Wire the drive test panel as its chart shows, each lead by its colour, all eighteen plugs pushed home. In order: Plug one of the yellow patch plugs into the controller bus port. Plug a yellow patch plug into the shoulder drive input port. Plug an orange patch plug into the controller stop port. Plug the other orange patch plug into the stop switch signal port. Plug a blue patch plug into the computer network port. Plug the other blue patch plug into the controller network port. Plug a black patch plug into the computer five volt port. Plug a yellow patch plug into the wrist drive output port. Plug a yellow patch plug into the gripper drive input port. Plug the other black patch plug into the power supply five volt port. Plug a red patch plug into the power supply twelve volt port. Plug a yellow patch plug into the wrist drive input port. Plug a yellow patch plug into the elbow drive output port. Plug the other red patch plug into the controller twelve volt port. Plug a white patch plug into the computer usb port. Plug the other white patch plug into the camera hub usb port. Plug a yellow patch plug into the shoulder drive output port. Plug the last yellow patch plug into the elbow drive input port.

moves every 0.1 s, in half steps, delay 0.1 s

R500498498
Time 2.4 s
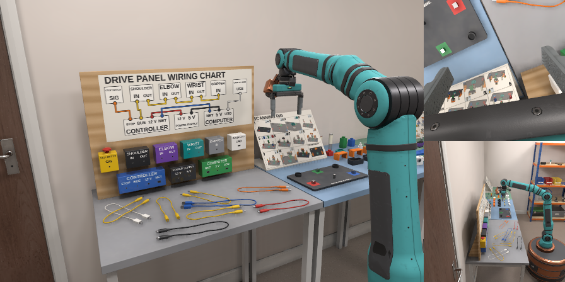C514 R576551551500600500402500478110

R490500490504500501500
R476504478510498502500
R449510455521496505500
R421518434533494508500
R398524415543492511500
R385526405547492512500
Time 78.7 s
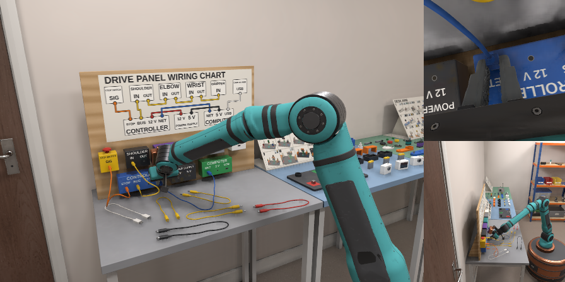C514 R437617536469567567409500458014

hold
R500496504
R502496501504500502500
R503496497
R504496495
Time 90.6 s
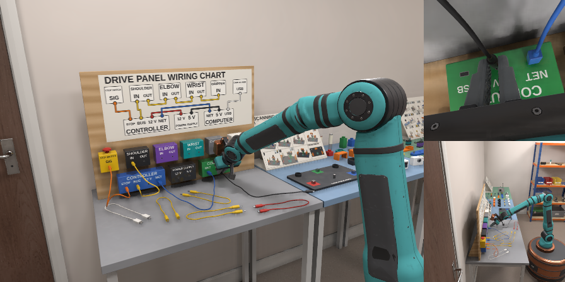C514 R503616562471567568408500460011

hold
R500498504
R499498508498500499500
R497498512
R497496512
R498496510
R499496508
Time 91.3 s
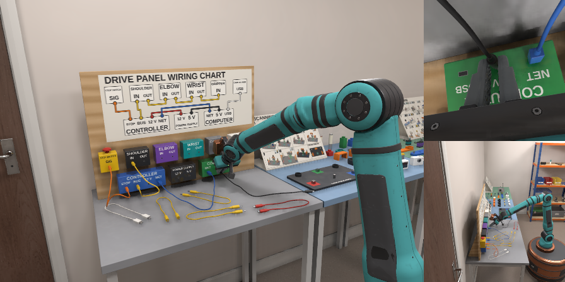C514 R502617564471568568408500460011

hold
hold
hold
hold
R499498506
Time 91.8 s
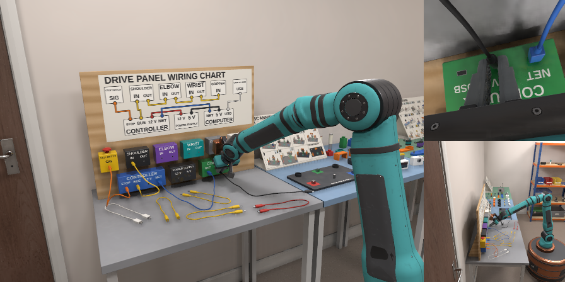C514 R502616565471568567408500460011

R497498512
R495498515
R494498519
hold
hold
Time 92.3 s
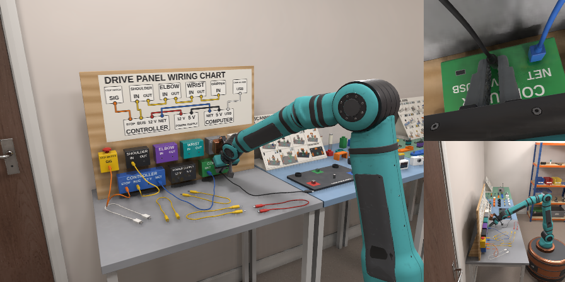C514 R501616566471568567408500460011

R500498504
R502498501
R503498499
R503496497
hold
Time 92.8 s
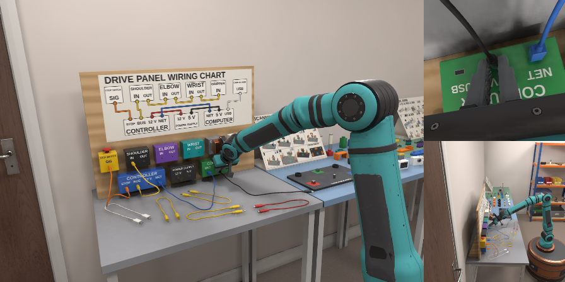C514 R501616566471568567408500460011

hold
hold
hold
R503496497500500500514
R503496497500500500511
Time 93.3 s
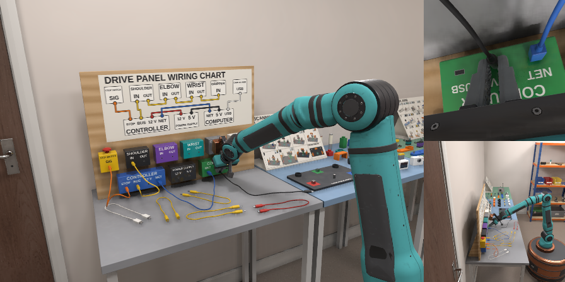C514 R501616566471568568408500460011

hold
hold
R506490492
R512476477
R523460451
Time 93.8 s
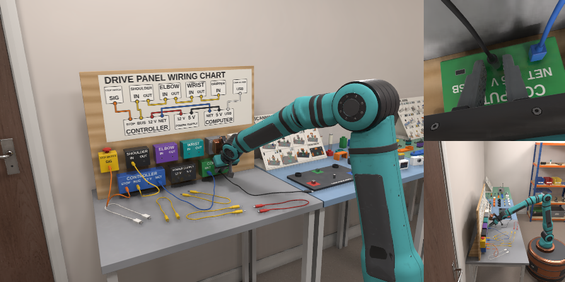C514 R502616566471568568408500460022

R537446416
R546446385498498499500
R553452362496498498500
R556460352494498498500
R555466350495498498500
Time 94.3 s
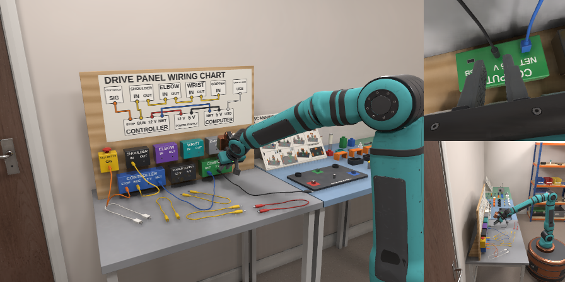C514 R508608550471568567408500460022

R557470348495498498500
R556470350495498498500
R552472361495498498500
R542478387494498499500
R529484421
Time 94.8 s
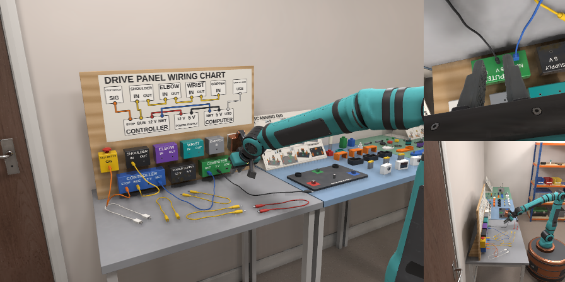C514 R519602520471570565409500459022

R516492457
R507496479498500499500
R502498492
hold
hold
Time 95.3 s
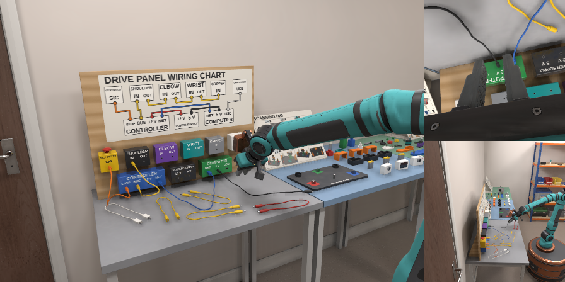C514 R523600510471572563409500458022

R479496508500490500500
R455494521502480501500
R418492539504464502500
R391492550504452502500
R378496557505444503500
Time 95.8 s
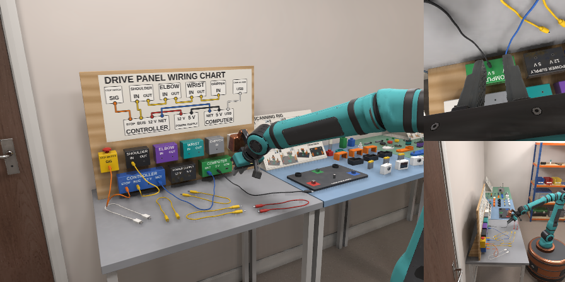C514 R517600513465571561413500450022

R373502557504442505500
R373512558505442507500
R373522557505442507500
R373536557504442507500
R380548554502442506500
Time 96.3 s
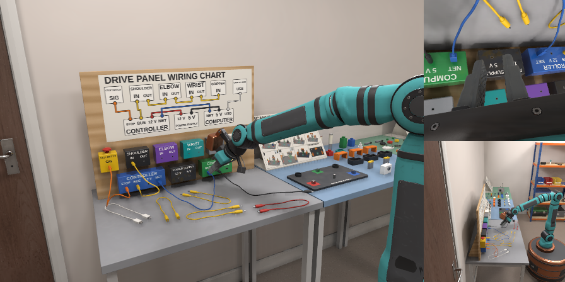C514 R492601524444569545438500421022

R400562545502452506500
R428572531503464505500
R458574518
R481566506502490504500
R494544500
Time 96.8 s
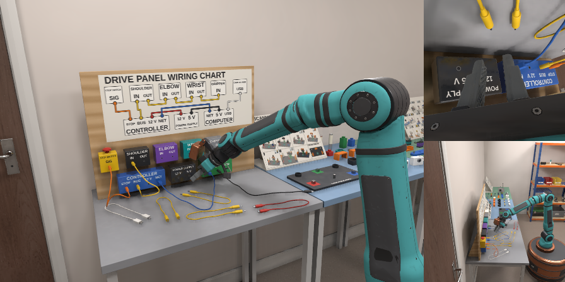C514 R473614533431567527464500407022

hold
R502506499
hold
hold
hold
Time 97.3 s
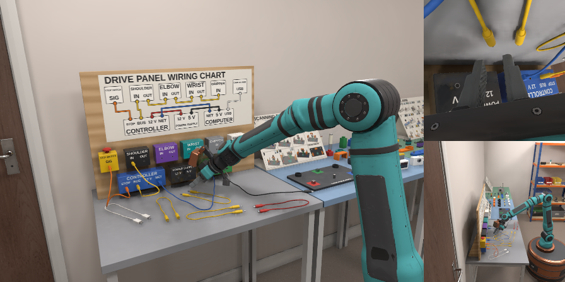C514 R472620533430567526466500406022

R501512497498500494500
R503526497497500491500
R503540497495500487500
R504540499496500489500
R504530499497500491500
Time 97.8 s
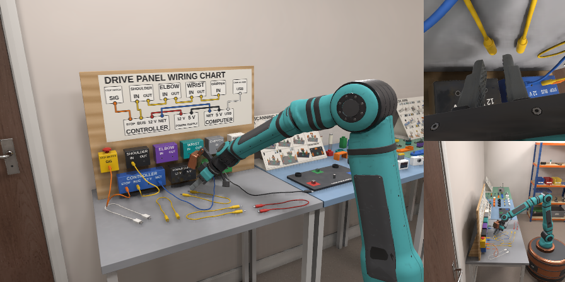C514 R472624533433570524466500406022

hold
hold
hold
R502496499
R502496499500500500478
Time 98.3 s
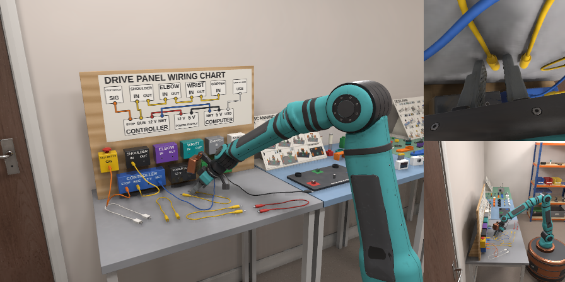C514 R472628533436573523466500406022

hold
hold
hold
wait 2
R502476499
R502454499
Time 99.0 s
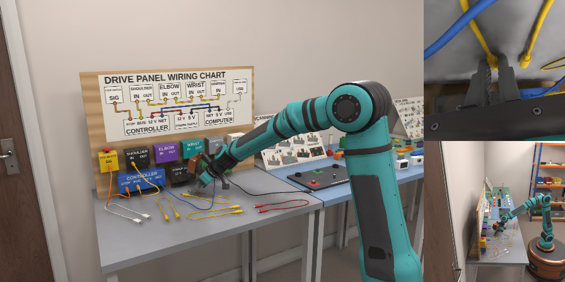C514 R472628533436573523466500406011

R502422499501506502500
R501400497501514502500
R503384497501528504500
R503374497504540505500
R504376498504548505500
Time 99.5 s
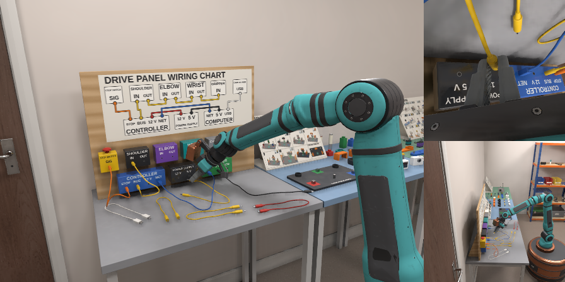C514 R472611533437572529458500409011

R504382498505550506500
R504388500503552505500
R505392497505552507500
R508386497507554505500
R511388498507556505500
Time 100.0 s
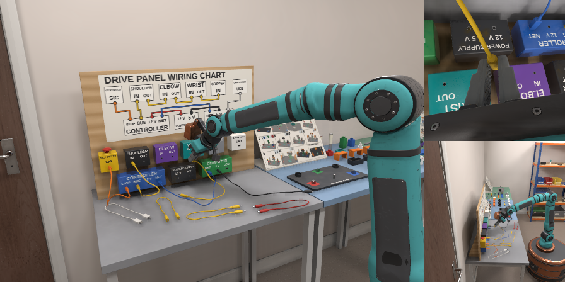C514 R473589533449569550430500429011

R531406508507556504500
R556442520505552504500
R571498534503538502500
R573542545
R555562551
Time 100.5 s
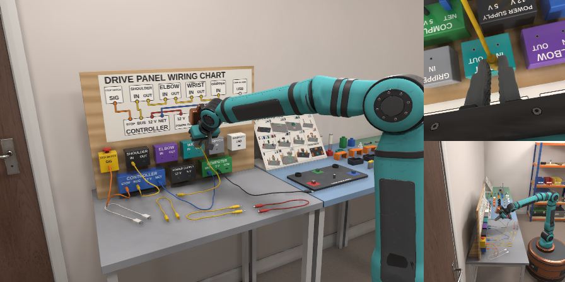C514 R481577536467566567410500456011

R531560550
R508548553
R493538552
R485528551
R484520543
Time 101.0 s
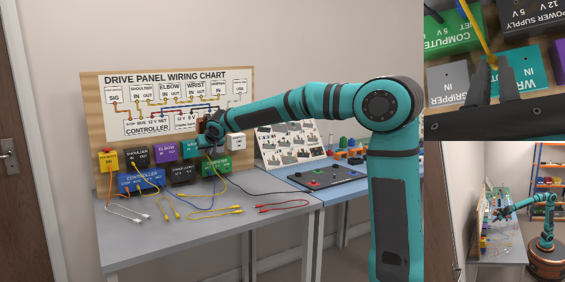C514 R485588547468566568409500458011

R489512528
R495504515502500501500
hold
hold
hold
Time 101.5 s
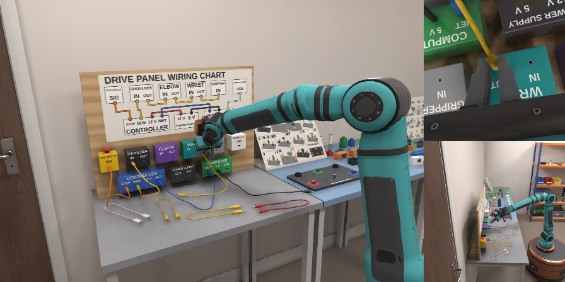C514 R483591552468566568409500458011

R501496503496500498500
R498496508493502497500
R498496510
R496496509
R497496507
R499494508
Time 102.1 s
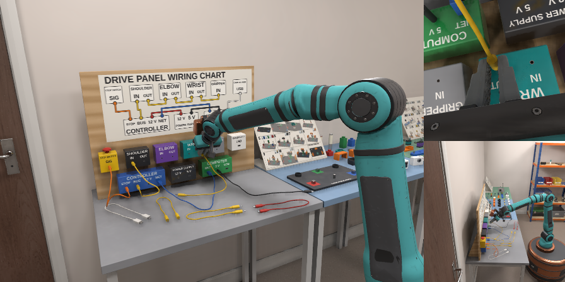C514 R482591553470569566409500459011

hold
hold
R502496501
hold
hold
R499496508
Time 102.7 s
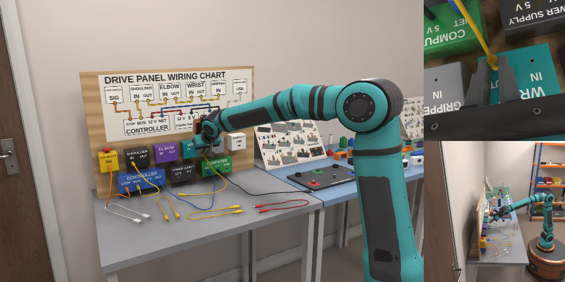C514 R482591554470569566409500459011

R495496515
R493496521
R492496523
R493496521
R493498515
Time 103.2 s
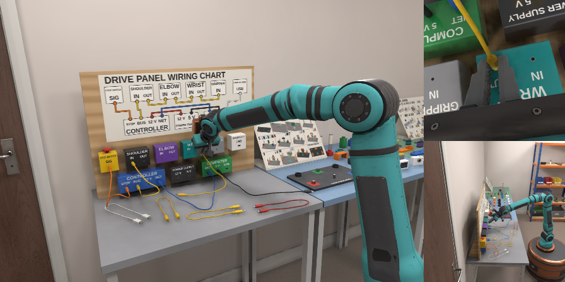C514 R481591557470570565409500459011

R498498505
R500498500
R503498497
R504498495
hold
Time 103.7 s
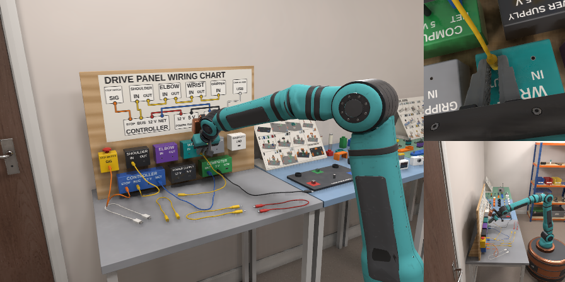C514 R481590557470569566409500459011

hold
R503498497500500500514
R503498497500500500511
hold
hold
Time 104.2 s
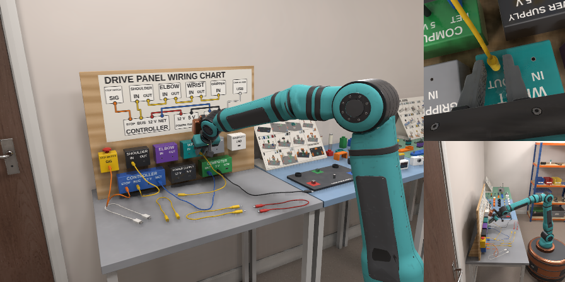C514 R481591557470569566409500458022

R502494495
R508480482
R517468464500498500500
R522460429500488500500
R523466396500478500500
R520484370500464500500
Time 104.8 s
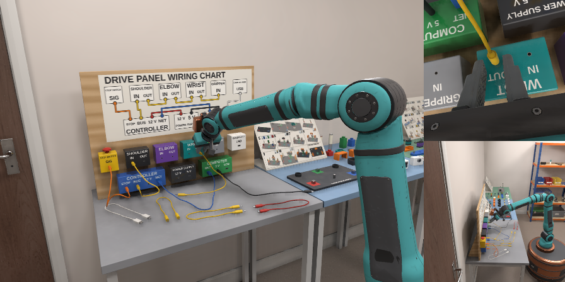C514 R482587552469569566410500457022

R512502358499454502500
R498520367499444502500
R483532385499440502500
R466540420500438500500
R450546454501438501500
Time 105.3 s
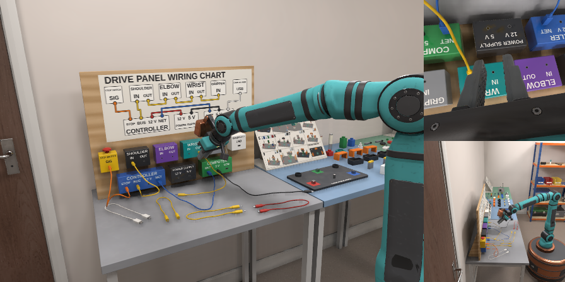C514 R484588527450568554427500432022

R436554486500438503500
R424562506500436503500
R414572522499434503500
R412582531500434504500
R424588532500444504500
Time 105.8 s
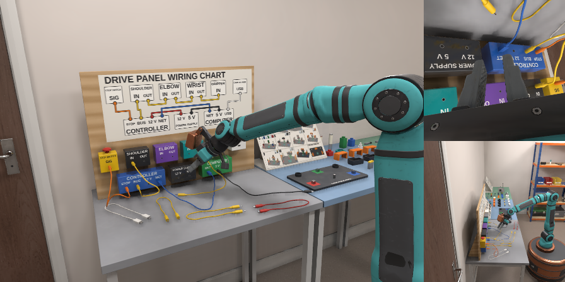C514 R471599522433568529461501408022

R443590524499458504500
R467582516
R485572507500488502500
R496548503
hold
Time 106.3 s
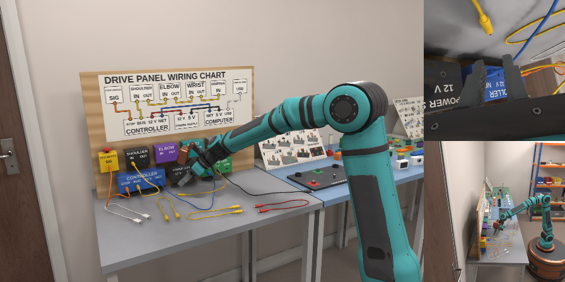C514 R460616527426567509488500401022

hold
hold
hold
R502512500
R502528498
R502540498
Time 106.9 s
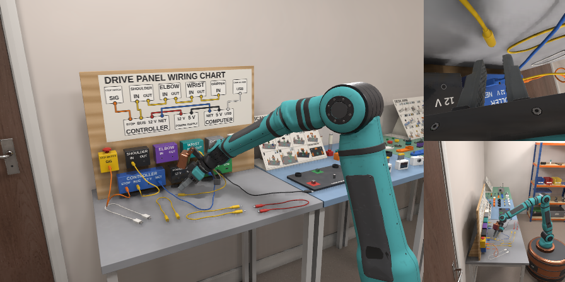C514 R460620527426567509489500401022

R502542498500502500500
R502530498
hold
hold
R504498500
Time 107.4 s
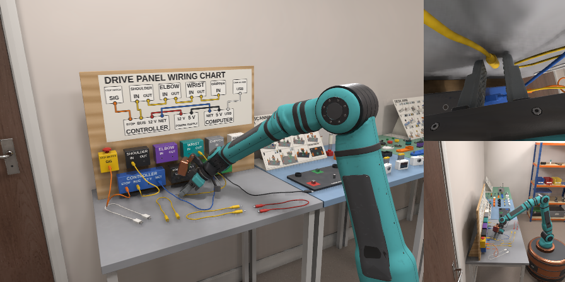C514 R460627527426567509488500401022

R504496500500500500478
hold
hold
hold
hold
hold
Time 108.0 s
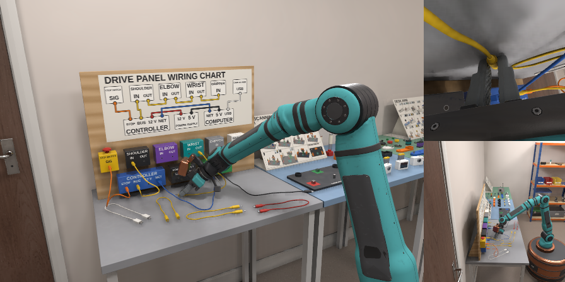C514 R460628527426567509488500401010

R502476498
R504452498500502500500
R507420493500506500500
R516398486500516500500
R531380476500530500500
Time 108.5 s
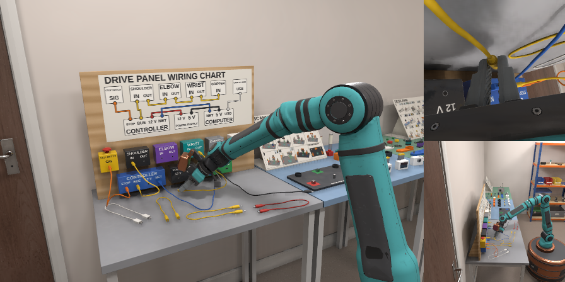C514 R460620526427567510486500401010

R544372469500544500500
R548370474500552502500
R546374486501558502500
R545384508501558502500
R549394522500560500500
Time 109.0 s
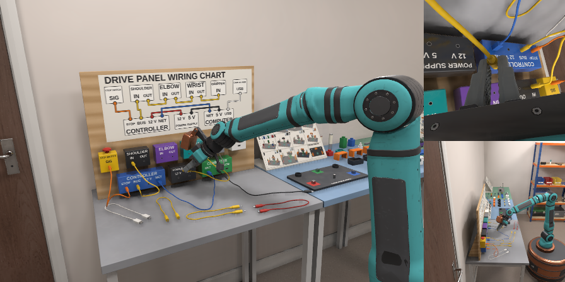C514 R468596522433567532457499410010

R572410537502562499500
R598424547502566499500
R626438553503568500500
R639450560503568500500
R632478578501558499500
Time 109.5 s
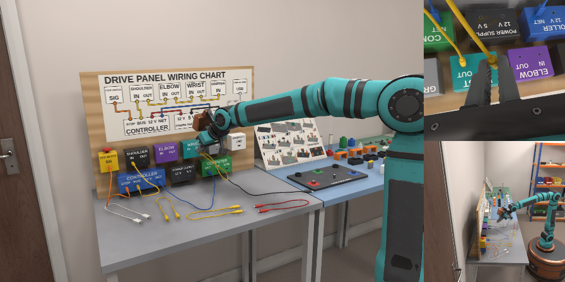C514 R485580530452567557423500436010

R616508595501544498500
R588538608500528500500
R562552610
R536552597
R518546582
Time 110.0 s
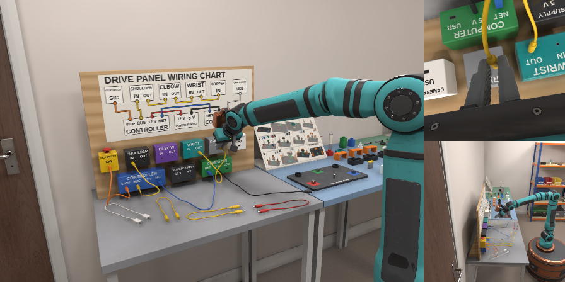C514 R504584549467567567410499456010

R503534563
R494524550
R493514534
hold
hold
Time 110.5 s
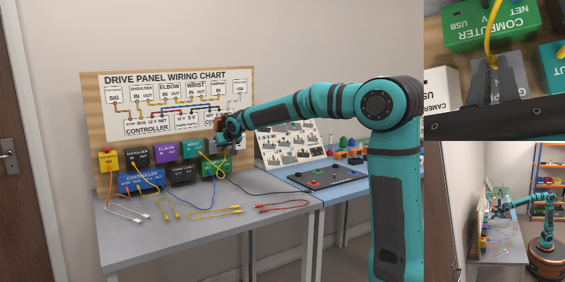C514 R504590561468567567410500457010

hold
hold
R500498504501502498500
R498498510501504498500
R496498514
R497496512
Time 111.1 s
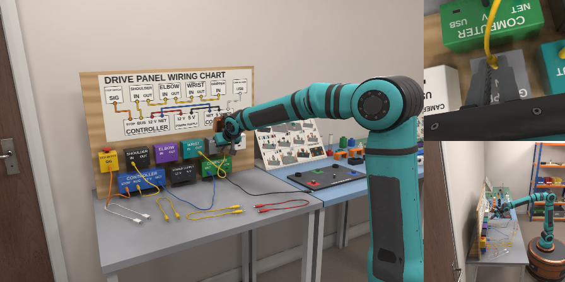C514 R503590563469567568409500458010

R498496508
hold
hold
hold
R499498508
R493498515
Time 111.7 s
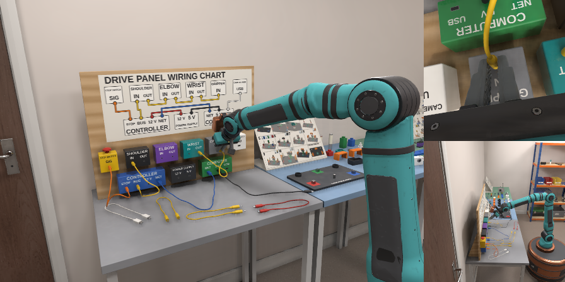C514 R502590564470567568409501459010

R491498520
R490498522
R491498520
R495498515
R499498506
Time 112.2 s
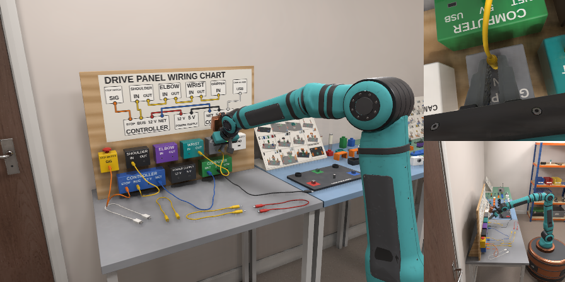C514 R501590566470568567409501459010

R500498500
R502498496
hold
hold
R503498497
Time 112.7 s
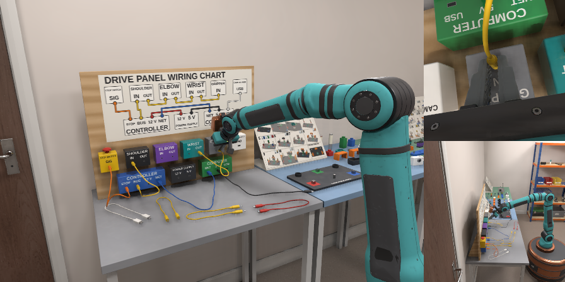C514 R501590566470567568409501459010

hold
hold
R503498497500500500515
R503496497500500500512
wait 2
R504490491
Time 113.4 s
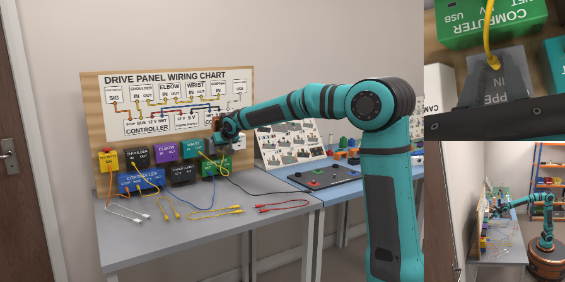C514 R502590566469567568409501459022

R509478480
R524466456500502500500
R541458429498506499500
R559464404496514498500
R573480386494520499500
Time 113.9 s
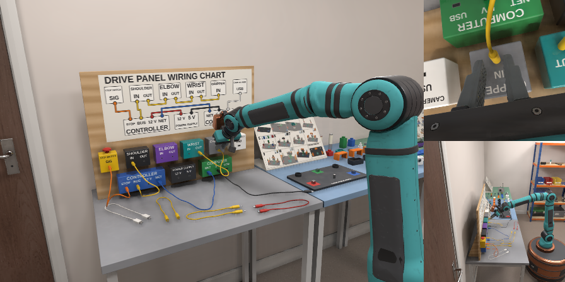C514 R504587561470567568409501459022

R581494380494524500500
R585504376494526500500
R589508379492532497500
R591510384490538497500
R587514416488548497500
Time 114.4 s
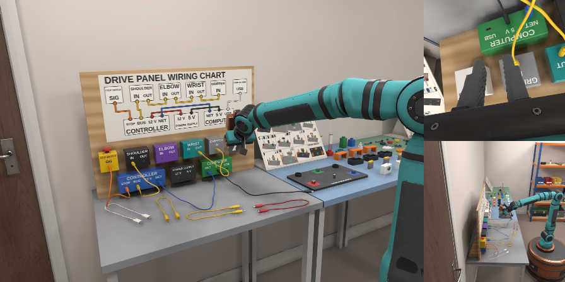C514 R519585538481569569403500474022

R575520465484562499500
R558524517482572499500
R545526555480578501500
R532524565482572501500
R526518557484560502500
